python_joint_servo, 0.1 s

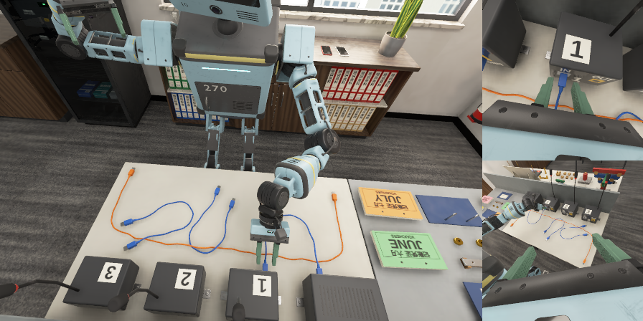R joints 50 88 46 128 -55 94 20, 283 -333 521, 64 44 -63, 58 -82 2, 110. L joints 78 24 -56 78 -152 69 44, 699 184 72, 63 0 -78, 0 -100 0, 36. Torso joints 428. Base. Camera 910 99 789, -64 -2 -77, -8 100 3
right.servo_j([0.880, 1.540, 0.798, 2.238, -0.953, 1.636, 0.347])
right.gripper.move(0.110)
left.servo_j([1.364, 0.425, -0.977, 1.360, -2.658, 1.197, 0.776])
left.gripper.move(0.036)
torso.move(0.428)
base.move(0.000, 0.000, 0.000)

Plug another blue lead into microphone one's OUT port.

left.servo_j([1.412, 0.429, -0.960, 1.414, -2.521, 1.368, 0.727])
